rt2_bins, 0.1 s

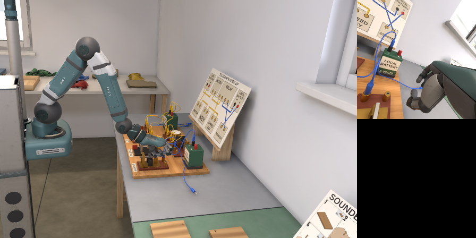R 537 -221 103, 42 -3 -91, 70 -62 35, 12, tips 18 28 106, 17 66 108, 6 44 74. Base. Camera 38 -1443 755, 39 86 -33, 92 -39 7

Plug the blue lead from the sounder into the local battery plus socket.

0 131 118 125 113 138 137 224 128 128 128 128 128 128 128 128 128 128 128 128
